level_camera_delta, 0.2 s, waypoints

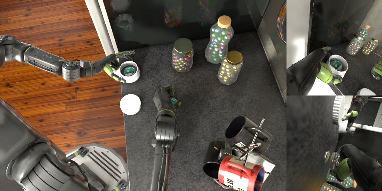R 36 908 442, 62 52 59, -69 0 73, 4, tips 18 33 106, 19 61 108, 7 44 74, -10 40 66, -21 39 60. L -155 919 561, 79 53 -30, -40 8 -92, 92, tips 16 -7 125, 25 -134 107, 6 -95 125, -10 -41 58, -21 -40 53. Camera 942, -9 90 44, 100 9 0

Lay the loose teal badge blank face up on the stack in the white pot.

R499500499500500500499t500501499i500500500m500500500r500500500l500500500 L500500500500500500485t499484499i500500500m500516499r500500500l500500500
